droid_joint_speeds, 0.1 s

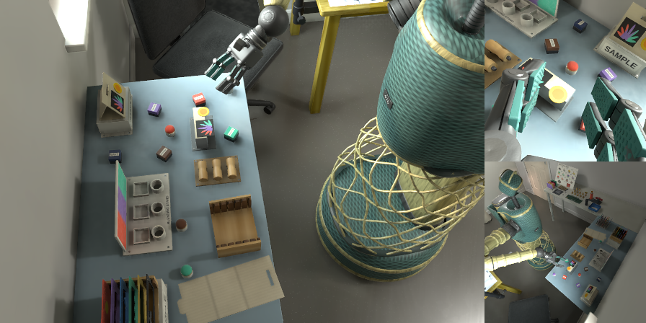R joints 143 49 32 138 34 39 98, 669 -158 175, 76 30 -58, 36 -93 -1, 53. Torso joints 537. Camera 763 769 1240, -9 -51 -85, -98 18 -1

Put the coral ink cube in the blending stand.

[0.28, -0.06, -0.38, 0.00, -0.12, -0.07, 0.25, 0.52, 0.002]
